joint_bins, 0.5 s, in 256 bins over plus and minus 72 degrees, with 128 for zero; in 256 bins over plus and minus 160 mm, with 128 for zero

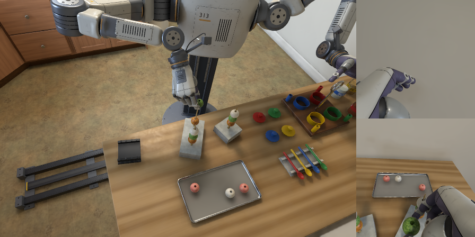R joints 105 47 -99 138 -122 64 -69, 429 -41 182, -2 46 -89, 100 0 -3, 14, tips 15 26 124, 15 67 125, 6 44 67, -10 41 59, -22 40 54. L joints 28 132 -80 140 105 68 55, 371 443 295, 87 -48 -6, -46 -78 -42, 96, tips 15 12 123, 21 -106 124, 4 -106 125, -13 -107 122, -28 -104 102. Torso joints 621. Base. Camera 921 -95 755, -59 -1 -81, -9 99 5

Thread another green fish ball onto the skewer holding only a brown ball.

115 128 122 126 109 125 131 1 128 128 128 128 128 128 128 128 128 128 128 128 128 128 128 128 128 128 128 128 128 128 255 128 128 128 128 128 128 128 128 128 128 128 128 128 128 128 128 128 128 128
